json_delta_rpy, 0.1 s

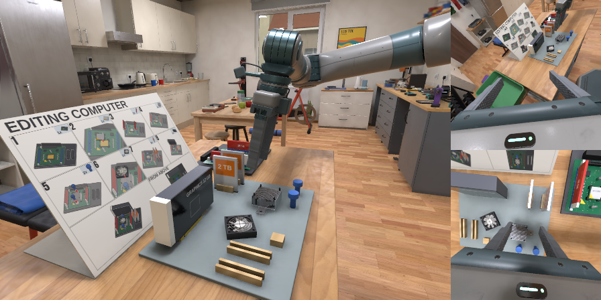R 586 -103 115, 19 3 -98, -26 -96 -7, 74. L 554 483 328, 48 -62 -62, -86 -47 -19, 128. Base. Camera 552 478 337, 19 -93 -32, -98 -19 -3

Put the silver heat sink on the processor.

{"right": {"position": {"x": -4.1, "y": 5.4, "z": -7.1}, "rotation": {"roll": -0.1, "pitch": 2.0, "yaw": 0.0}}}
